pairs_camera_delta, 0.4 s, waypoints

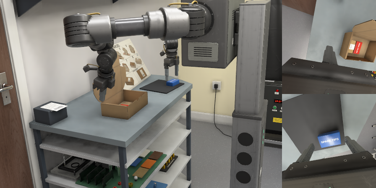R 196 -114 2069, 5 95 32, 60 -29 75, 101. L -174 18 1470, -16 80 57, 42 -47 78, 0. Base. Camera 628, -5 -95 -32

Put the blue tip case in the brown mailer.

R: position x=+3 y=+33 z=+12 rotation rx=+0.0 ry=+0.5 rz=+0.0 grip=-32 | L: position x=+0 y=+0 z=+0 | base forward=+0 left=+0 turn_left=+0.0
